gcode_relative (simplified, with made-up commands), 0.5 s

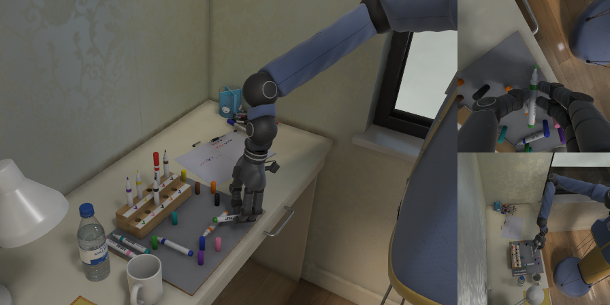R 582 -224 60, 11 14 -98, -79 61 -1, 9, tips 0 -16 177, 15 15 179, -15 15 178. Base. Camera 151 670 922, 39 -73 -56, -87 -48 3

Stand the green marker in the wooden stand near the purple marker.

G91 G1 X26.0 Y21.2 Z17.8 A25.3 B6.2 C-38.9 S0.0
M100 (base) 0.1 0.1 0.1
